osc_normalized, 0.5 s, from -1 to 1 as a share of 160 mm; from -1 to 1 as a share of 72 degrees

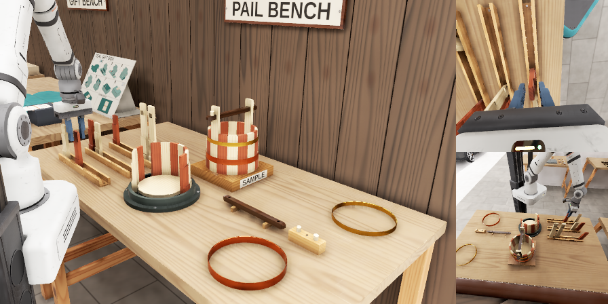R 564 -42 120, 0 0 -100, -57 82 0, 28. Base. Camera -790 -354 547, 93 -14 -35, -15 -99 1

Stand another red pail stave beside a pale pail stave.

[0.000, -0.001, -0.013, 0.000, 0.000, 0.000, 1.00, 0.000, 0.000, 0.000]
